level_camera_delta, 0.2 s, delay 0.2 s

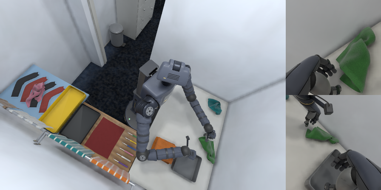R 528 1157 -43, 0 100 0, 97 0 -26, 45, tips 15 17 124, 21 77 126, 4 77 125, -13 78 121, -27 80 109. L 784 1234 94, 2 100 -1, -93 2 36, 32, tips 15 -23 125, 21 -71 125, 4 -70 126, -13 -71 122, -28 -74 109. Base. Camera 2085, 11 92 38, 99 -12 0

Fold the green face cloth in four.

R500500500500500500499t500501500i500500500m500499500l499500500 L503509490499493499501t500500500i500500500m500500500r500500500l500500500
